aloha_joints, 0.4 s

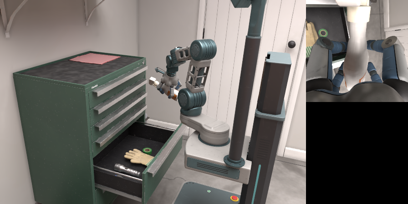R joints 27 10 -20 139 12 33 94, 430 -325 430, 25 -41 -88, -79 -62 7, 61, tips 0 -32 155, 38 0 156, 0 48 157, -44 0 156. Torso joints 363. Camera -118 1215 1006, 36 -86 -37, -92 -40 2
[0.475, 0.182, -0.348, 2.433, 0.211, 0.572, 1.645, 0.38, 0.000, -0.032, 0.155, 0.038, 0.000, 0.156, 0.000, 0.048, 0.157, -0.044, 0.000, 0.156, 0.363]

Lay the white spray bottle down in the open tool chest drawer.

[0.447, 0.180, -0.273, 2.466, 0.248, 0.494, 1.654, 0.29, 0.001, -0.010, 0.146, -0.007, 0.000, 0.130, 0.009, 0.005, 0.137, -0.017, 0.000, 0.147, 0.364]
